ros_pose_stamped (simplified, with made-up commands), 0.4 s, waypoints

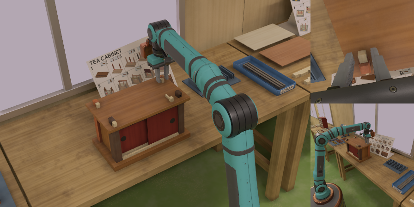R 757 23 1042, 0 0 -100, -16 99 0, 30. Base. Camera -668 596 2042, 75 -28 -59, -38 -92 -5
pose: {position: {x: 0.7568, y: 0.0234, z: 1.0416}, orientation: {x: 0.079, y: -0.997, z: 0.002, w: 0.002}}
gripper: {position: 0.0300}
base: {forward: 0.0000, left: 0.0000, turn_left: 0.000}

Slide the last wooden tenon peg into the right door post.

pose: {position: {x: 0.7007, y: 0.0325, z: 1.0746}, orientation: {x: 0.079, y: -0.997, z: 0.002, w: 0.001}}
base: {forward: -0.0009, left: 0.0008, turn_left: 0.000}
